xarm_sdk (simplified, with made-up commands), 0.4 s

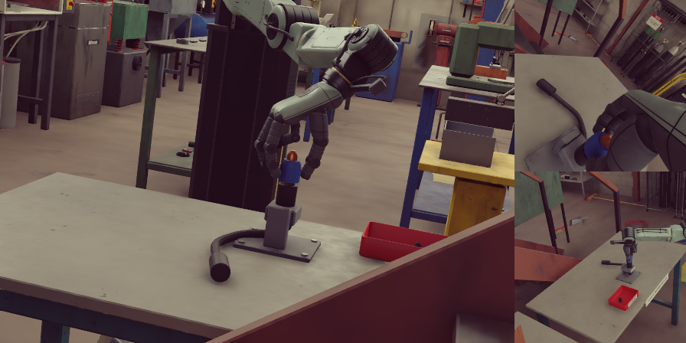R 684 430 145, 0 0 -100, 53 -85 0, 37, tips 18 28 148, 31 84 150, 8 84 150, -13 52 68. Camera 2092 900 458, -91 -35 -21, -38 92 13
arm.set_servo_cartesian([683.6, 430.3, 145.3, -179.9, -0.2, 31.8])
arm.set_gripper_position(273)
arm.move_thumb(18.3, 27.7, 148.1)
arm.move_index(30.7, 84.0, 149.7)
arm.move_middle(7.8, 83.6, 149.7)
arm.move_ring(-13.4, 51.6, 68.3)

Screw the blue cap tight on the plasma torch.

arm.set_servo_cartesian([683.8, 429.9, 144.9, -179.9, -0.2, 35.8])
arm.set_gripper_position(321)
arm.move_thumb(18.6, 24.6, 148.0)
arm.move_index(30.7, 87.3, 149.7)
arm.move_middle(7.8, 87.4, 149.7)
arm.move_ring(-13.3, 48.0, 79.0)
